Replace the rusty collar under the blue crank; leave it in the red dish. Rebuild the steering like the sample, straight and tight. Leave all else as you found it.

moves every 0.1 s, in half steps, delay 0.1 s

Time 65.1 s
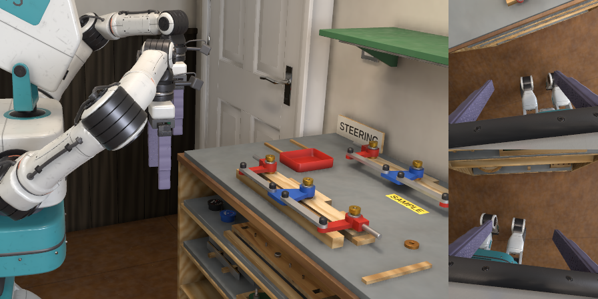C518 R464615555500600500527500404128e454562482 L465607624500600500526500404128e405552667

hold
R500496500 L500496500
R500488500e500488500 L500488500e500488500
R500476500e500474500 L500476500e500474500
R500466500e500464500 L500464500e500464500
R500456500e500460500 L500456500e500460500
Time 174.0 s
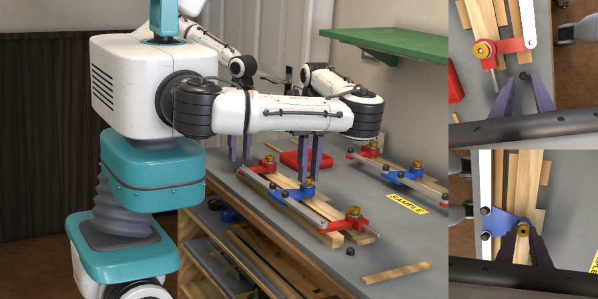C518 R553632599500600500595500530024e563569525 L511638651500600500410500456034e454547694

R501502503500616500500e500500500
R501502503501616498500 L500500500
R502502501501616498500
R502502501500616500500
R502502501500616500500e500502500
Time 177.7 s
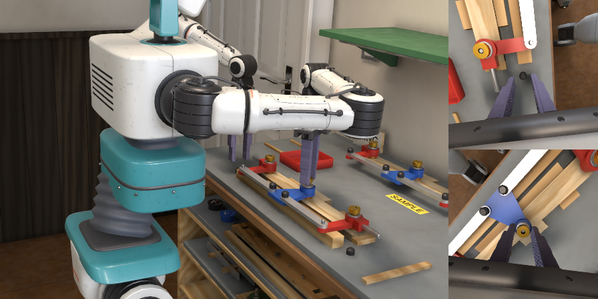C518 R553633599500600500535500594034e563568525 L511638651500600500410500456034e454546694

R500500500500382500500
R500500500500382500500e500496500
R500500500500382500500
R500500500500382500500
R500500500500390500466e501492498
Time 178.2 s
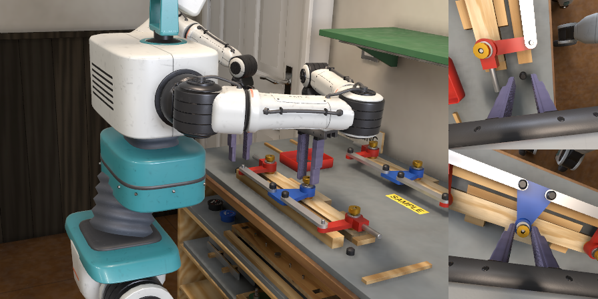C518 R553632600500600500431500572034e563568525 L511638652500600500410500456034e454546694

R500500500500432500500
R500498500500476500500
hold
hold
hold
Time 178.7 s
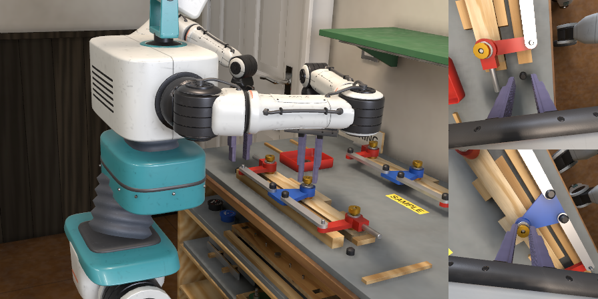C518 R553633599500600500404500527024e563567525 L511638652500600500410500456034e454547694

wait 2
R500500500500550500500
R500500500500600500500
R500500500500618500500
R500500500500618500500
R500500500501618498500e500496500
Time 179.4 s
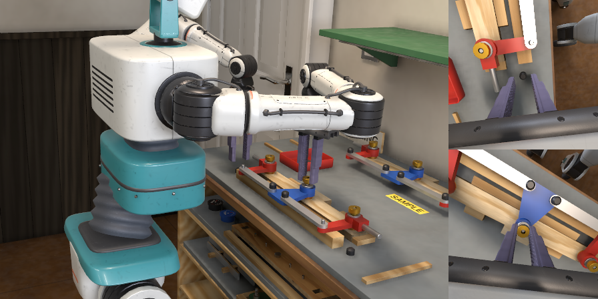C518 R553633599500600500436500577024e563568525 L511638651500600500410500456034e454547694

R500500500501618498500
R500500500500618500500
R500500500500618500500
R500500500500618500500
R500500500500618500500e500500500
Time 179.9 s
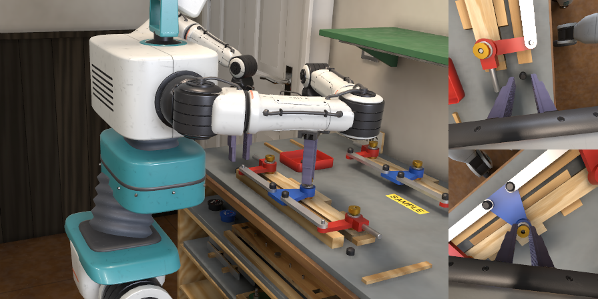C518 R553633599500600500541500591024e563569525 L511638651500600500410500456034e454546694

R500500500500620500500
R500500500500620500500
R502500501500618500500e499498504
R502500501501618498500
R502500501499618497500
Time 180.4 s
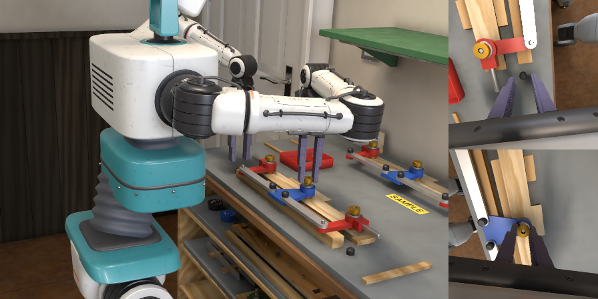C518 R553633599500600500600500502024e563569525 L511638652500600500410500456034e454546694

R502500501498618499500
R502500501500618500500e500502500
R502500501501618498500
R502500501501620498500
R502500501501620498500e500502500
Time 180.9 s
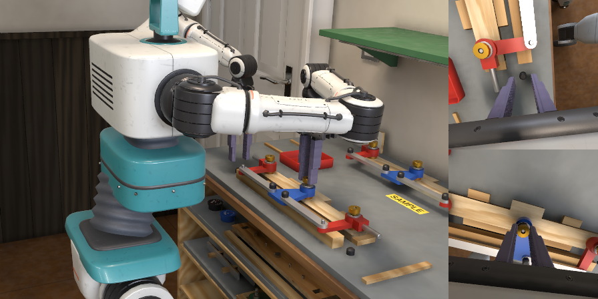C518 R553633599500600500546500411024e563570525 L511638651500600500410500456034e454546694

R502500501498618499500
R502500501500618500500
R502500501501618498500e500502500
R502500501499610497510
R502500501500568500500
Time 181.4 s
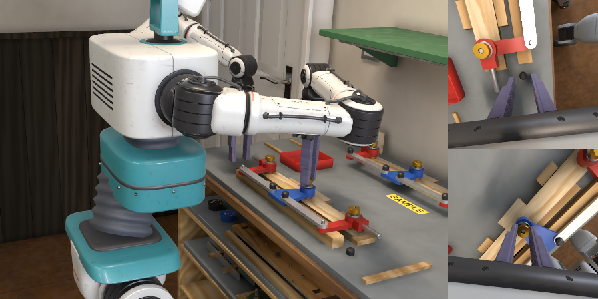C518 R553633599500600500439500421024e563572525 L511638651500600500410500456034e454546694

R500500500500524500500
hold
hold
R500500500
hold
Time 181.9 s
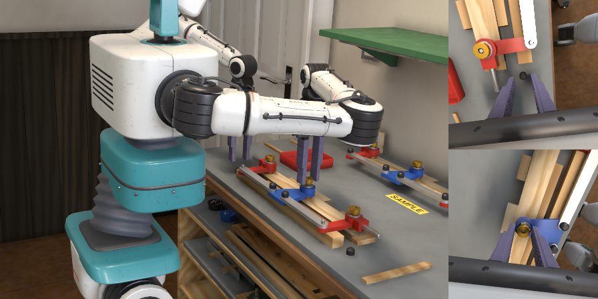C518 R553633600500600500418500443034e563572525 L511638652500600500410500456034e454546694

hold
R500500500500450500500
R500500500500400500500e501490498
R500500500500384500500
R500500500500382500500
R500500500500382500500
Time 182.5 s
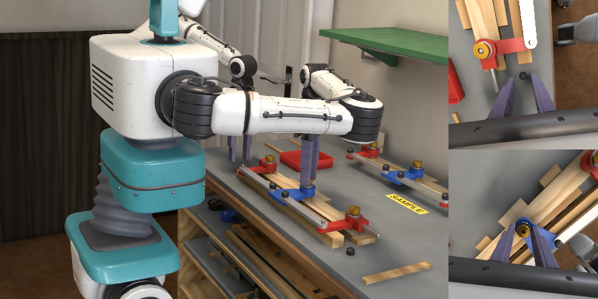C518 R553633600500600500464500407034e563571525 L511638651500600500410500456034e454546694

R500500500499382502500
R500500500499382502500e501490498
R500500500500382500500
R500500500500382500500
R500500500500382500500
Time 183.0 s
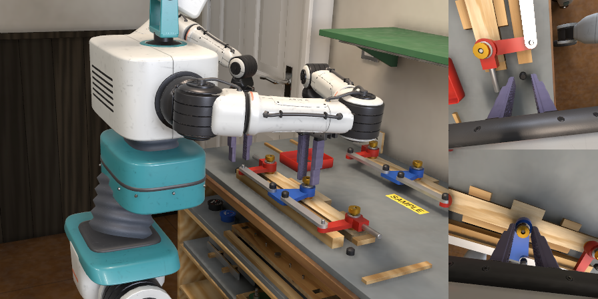C518 R553633600500600500569500427034e563570525 L511638652500600500410500456034e454546694

R500500500500382500500e500494500
R500500500500382500500
R500500500500382500500
R500502500500382500500
R500500500500382500500e500496500
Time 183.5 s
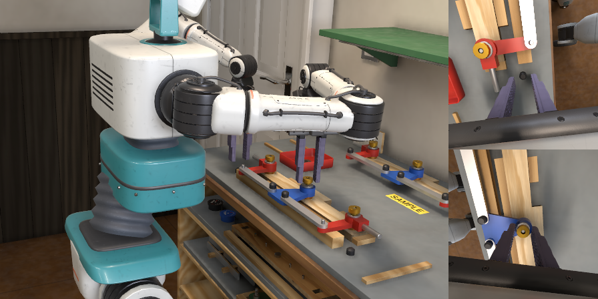C518 R553633600500600500595500530034e563569525 L511638652500600500410500456034e454546694

R500500500500380500500
R500498500500380500500
R500500500500382500500e500496500
R500500500500382500500
R500500500500382500500
